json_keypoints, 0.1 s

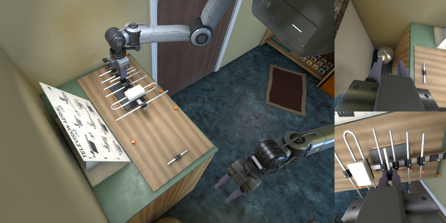R 514 -357 178, 0 1 -100, 22 -98 -1, 15. L 371 317 207, 63 11 -77, 17 -99 0, 44. Base. Camera 642 371 967, -25 -48 -84, -91 42 4
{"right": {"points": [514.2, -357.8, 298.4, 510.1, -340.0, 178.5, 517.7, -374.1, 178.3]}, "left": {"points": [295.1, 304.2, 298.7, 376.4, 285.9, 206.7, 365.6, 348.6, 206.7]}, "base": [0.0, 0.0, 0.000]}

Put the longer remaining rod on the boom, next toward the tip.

{"right": {"points": [526.5, -411.2, 298.4, 524.2, -401.2, 178.4, 528.5, -420.7, 178.4]}, "left": {"points": [295.4, 304.1, 298.8, 376.7, 285.9, 206.7, 365.9, 348.5, 206.8]}, "base": [0.0, -0.1, 0.000]}
